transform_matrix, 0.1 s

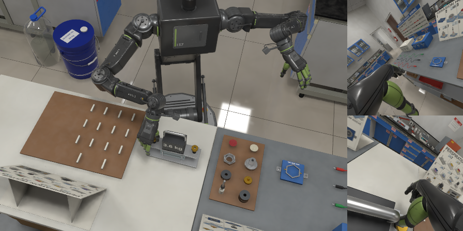R 568 -228 103, 5 6 -100, 83 -55 0, 44, tips 19 5 124, 15 84 125, 6 44 74, -10 40 66, -22 39 60. L 400 423 269, 22 13 -97, -83 -49 -25, 96, tips 15 12 123, 21 -106 124, 4 -106 125, -13 -107 122, -28 -104 102. Base. Camera 1348 -260 1510, -55 9 -83, 13 99 2
right matrix: 0.549 0.834 0.045 0.568 0.832 -0.551 0.064 -0.228 0.078 0.003 -0.997 0.103; gripper: 0.044; thumb: 0.019 0.005 0.124; index: 0.015 0.084 0.125; middle: 0.006 0.044 0.074; ring: -0.010 0.040 0.066; little: -0.022 0.039 0.060
left matrix: 0.510 -0.832 0.219 0.400 -0.860 -0.493 0.130 0.423 0.000 -0.255 -0.967 0.269; gripper: 0.096; thumb: 0.015 0.012 0.123; index: 0.021 -0.106 0.124; middle: 0.004 -0.106 0.125; ring: -0.013 -0.107 0.122; little: -0.028 -0.104 0.102
base: 0.000 0.000 0.000

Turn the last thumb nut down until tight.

right matrix: 0.541 0.840 0.038 0.558 0.838 -0.542 0.054 -0.246 0.066 0.003 -0.998 0.100; gripper: 0.045; thumb: -0.001 0.005 0.122; index: 0.016 0.085 0.125; little: -0.021 0.039 0.060
left matrix: 0.509 -0.832 0.220 0.400 -0.860 -0.492 0.131 0.422 -0.001 -0.257 -0.967 0.269
